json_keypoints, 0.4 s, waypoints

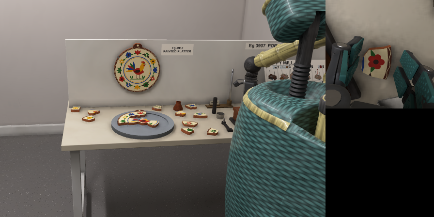R 711 -565 37, 0 1 -100, 55 -84 -1, 61. Base. Camera -505 822 711, 76 -53 -36, -56 -83 4
{"arm": {"points": [710.9, -565.6, 157.3, 688.8, -530.8, 37.5, 733.3, -598.8, 37.1]}, "base": [0.0, 0.0, 0.000]}

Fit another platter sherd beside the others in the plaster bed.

{"arm": {"points": [713.1, -564.4, 142.5, 691.0, -529.4, 22.7, 735.3, -597.6, 22.2]}}
